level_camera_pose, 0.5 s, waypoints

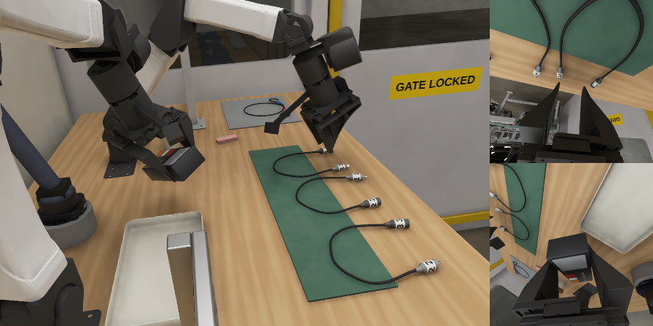R -123 281 568, 28 92 28, -66 39 -64, 55. L 151 342 758, 42 90 15, -30 -2 95, 40. Camera 1255, -3 45 89, 100 6 0
R469570392528592528434539436055 L538586440542590515470498595040

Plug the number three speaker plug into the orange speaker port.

R470568387531591528440541431050 L541588436545588516466500594040
